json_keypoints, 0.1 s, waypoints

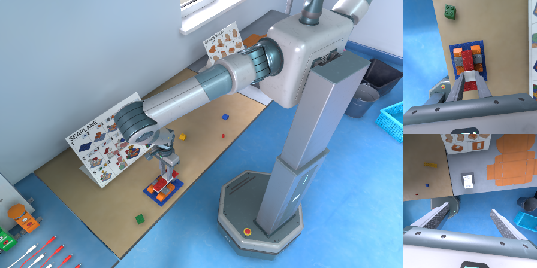R 414 -438 550, 0 0 -100, 0 -100 0, 128. L 214 547 78, -2 8 -100, 97 25 0, 31. Base. Camera -468 846 1168, 54 -40 -74, -59 -80 0
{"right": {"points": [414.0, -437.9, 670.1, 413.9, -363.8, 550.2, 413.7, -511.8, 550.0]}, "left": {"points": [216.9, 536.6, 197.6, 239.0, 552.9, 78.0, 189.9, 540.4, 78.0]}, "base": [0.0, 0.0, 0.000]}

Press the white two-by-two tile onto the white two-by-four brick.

{"right": {"points": [413.6, -437.9, 670.2, 413.6, -363.8, 550.3, 413.4, -511.8, 550.1]}, "left": {"points": [219.3, 535.7, 194.8, 236.6, 550.9, 75.3, 197.3, 540.6, 75.2]}, "base": [-0.1, 0.2, 0.000]}
